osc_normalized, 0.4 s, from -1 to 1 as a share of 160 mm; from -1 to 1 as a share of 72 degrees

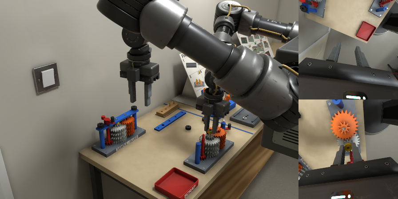R 367 3 922, 0 0 -100, -100 0 0, 21. L 487 253 1098, 0 0 -100, -98 -18 0, 41. Base. Camera -69 867 1487, 58 -69 -42, -77 -64 -2

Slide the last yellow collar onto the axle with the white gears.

[0.001, 0.001, -0.076, 0.000, 0.000, 0.000, 1.00, 0.000, 0.000, 0.000, 0.000, 0.000, 0.000, 0.24, 0.000, 0.000, 0.000]
